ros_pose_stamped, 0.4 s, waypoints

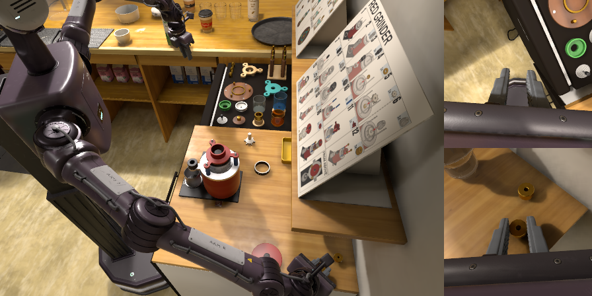R 645 -594 19, 66 29 -69, 40 -92 0, 24. L 488 369 197, 15 8 -99, 50 -87 1, 23. Base. Camera 356 -767 856, 14 64 -76, 95 -29 -7
right_pose: {position: {x: 0.6450, y: -0.5935, z: 0.0191}, orientation: {x: -0.901, y: -0.188, z: -0.383, w: 0.080}}
right_gripper: {position: 0.0235}
left_pose: {position: {x: 0.4884, y: 0.3689, z: 0.1967}, orientation: {x: -0.963, y: -0.256, z: -0.084, w: 0.019}}
left_gripper: {position: 0.0228}
base: {forward: 0.0000, left: 0.0000, turn_left: 0.000}

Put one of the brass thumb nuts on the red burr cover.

right_pose: {position: {x: 0.6416, y: -0.5678, z: 0.0453}, orientation: {x: -0.907, y: -0.157, z: -0.385, w: 0.068}}
right_gripper: {position: 0.0000}
left_pose: {position: {x: 0.4885, y: 0.3691, z: 0.1967}, orientation: {x: -0.963, y: -0.256, z: -0.083, w: 0.019}}
base: {forward: 0.0000, left: 0.0001, turn_left: 0.000}
